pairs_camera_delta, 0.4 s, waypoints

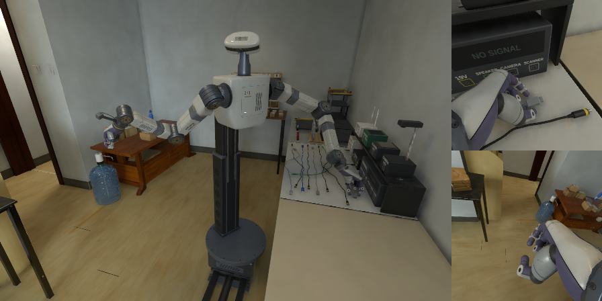R -602 -12 1154, -24 96 15, -69 -28 67, 11, tips 17 28 106, 17 66 108, 7 43 74, -10 40 66, -21 39 59. L 707 237 1245, -10 99 -12, -97 -8 21, 16, tips 15 -25 125, 15 -69 125, 6 -43 74, -10 -40 66, -22 -39 60. Base. Camera 719, -1 -92 -39

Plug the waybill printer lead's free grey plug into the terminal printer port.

R: position x=+0 y=+0 z=+0 rotation rx=+0.1 ry=+0.1 rz=+0.1 grip=+1 thumb thumb_x=+0 thumb_y=+0 thumb_z=+0 index index_x=+0 index_y=+0 index_z=+0 middle middle_x=+0 middle_y=+0 middle_z=-1 ring ring_x=+0 ring_y=+0 ring_z=+0 little little_x=+0 little_y=+0 little_z=+0 | L: position x=+0 y=+0 z=+0 grip=-11 thumb thumb_x=+0 thumb_y=-6 thumb_z=+0 index index_x=+1 index_y=+11 index_z=+0 middle middle_x=+0 middle_y=+0 middle_z=+0 ring ring_x=+0 ring_y=+0 ring_z=-1 little little_x=+0 little_y=+0 little_z=+0 | base forward=+0 left=+0 turn_left=+0.0
